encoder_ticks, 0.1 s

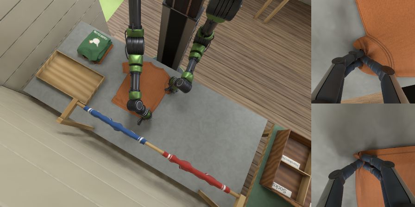R joints -30 35 43 40 -63 104, 575 132 17, 0 0 -100, 3 -100 0, 0, tips 0 -9 145, 12 5 146, -12 5 146. L joints 8 -22 113 35 -111 63, 292 192 19, 2 0 -100, -43 -90 -1, 0, tips 0 4 146, 12 -6 147, -12 -8 146. Torso joints 715. Base. Camera 726 236 1157, -23 -8 -97, -50 86 5
1711,2445,2534,2499,1332,3229,0,0,-9,145,12,5,146,-12,5,146,2140,1802,3329,2446,788,2768,0,0,4,146,12,-6,147,-12,-8,146,715,0,0,2048

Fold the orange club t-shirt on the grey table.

1711,2446,2528,2500,1336,3227,0,0,16,131,12,-14,136,-12,-14,137,2141,1803,3326,2445,789,2766,0,0,-22,129,12,15,136,-12,11,137,715,0,0,2048
